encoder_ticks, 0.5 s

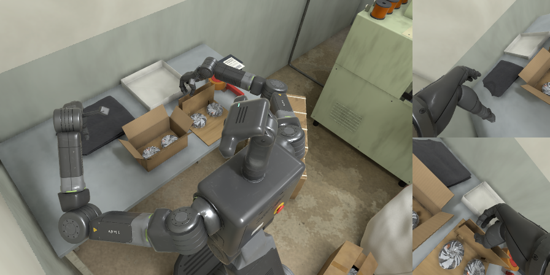R joints 71 46 -68 72 67 -57 13, 626 -306 996, 0 0 -100, 98 21 0, 19, tips 15 29 124, 24 63 125, 6 63 125, -10 40 66, -21 39 59. L joints 67 38 -29 95 57 -87 13, 572 230 1207, 18 -9 -98, -92 34 -20, 96, tips 15 12 123, 21 -106 124, 4 -106 125, -13 -107 122, -28 -104 102. Torso joints 375. Base. Camera -232 426 2049, 44 -45 -78, -68 -74 5
2851,2569,1273,2868,2813,1404,2197,19,15,29,124,24,63,125,6,63,125,-10,40,66,-21,39,59,2811,2483,1713,3128,2697,1053,2200,96,15,12,123,21,-106,124,4,-106,125,-13,-107,122,-28,-104,102,375,0,0,2048

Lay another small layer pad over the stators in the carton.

2848,2527,1295,2660,2792,1448,2177,19,15,30,124,24,64,125,6,63,125,-10,41,65,-21,39,60,2811,2484,1713,3128,2697,1053,2200,96,15,12,123,21,-106,124,4,-106,125,-13,-107,122,-28,-104,102,375,0,0,2048
